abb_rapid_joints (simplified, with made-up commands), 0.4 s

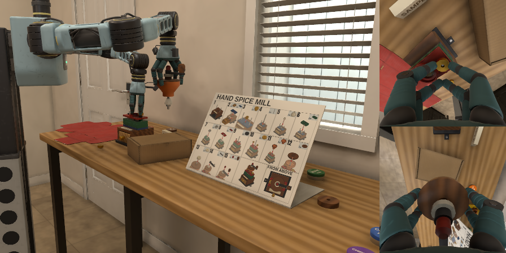R joints 92 40 -79 96 -87 102 -146, 490 -158 301, 0 0 -100, 92 39 0, 76, tips 19 -45 131, 19 47 131, -19 47 131, -19 -45 131. L joints 87 29 -99 105 -92 82 -30, 405 61 153, -8 2 -100, -28 -96 0, 18, tips 18 17 131, 19 -18 131, -19 -6 127, -19 6 127. Torso joints 818. Base. Camera 148 -1403 406, 32 92 -21, 95 -33 1
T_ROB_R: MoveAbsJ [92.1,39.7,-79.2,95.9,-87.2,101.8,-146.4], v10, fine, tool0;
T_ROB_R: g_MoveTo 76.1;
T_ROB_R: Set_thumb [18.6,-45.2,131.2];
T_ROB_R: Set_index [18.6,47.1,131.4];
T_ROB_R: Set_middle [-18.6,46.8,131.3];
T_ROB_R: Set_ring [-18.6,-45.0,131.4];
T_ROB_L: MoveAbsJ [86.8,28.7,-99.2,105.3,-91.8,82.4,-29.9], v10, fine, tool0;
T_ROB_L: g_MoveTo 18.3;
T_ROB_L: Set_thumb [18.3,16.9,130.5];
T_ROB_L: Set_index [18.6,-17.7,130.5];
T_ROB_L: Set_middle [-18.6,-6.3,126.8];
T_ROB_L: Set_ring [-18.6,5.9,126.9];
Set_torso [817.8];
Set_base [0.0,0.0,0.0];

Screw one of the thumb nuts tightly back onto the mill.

T_ROB_R: MoveAbsJ [92.4,39.6,-79.0,95.8,-86.9,102.2,-146.3], v10, fine, tool0;
T_ROB_R: g_MoveTo 61.4;
T_ROB_R: Set_thumb [17.7,-16.7,128.0];
T_ROB_R: Set_index [25.6,4.1,122.4];
T_ROB_R: Set_middle [-11.6,4.8,122.3];
T_ROB_R: Set_ring [-14.6,-5.0,122.4];
T_ROB_L: MoveAbsJ [90.0,28.2,-102.3,105.4,-94.2,82.9,-95.3], v50, fine, tool0;
T_ROB_L: g_MoveTo 3.7;
T_ROB_L: Set_thumb [18.1,4.1,125.5];
T_ROB_L: Set_index [18.6,0.1,122.9];
T_ROB_L: Set_middle [-18.6,-0.5,123.6];
T_ROB_L: Set_ring [-18.6,0.3,123.6];
Set_torso [815.9];
Set_base [0.0,-0.1,0.0];
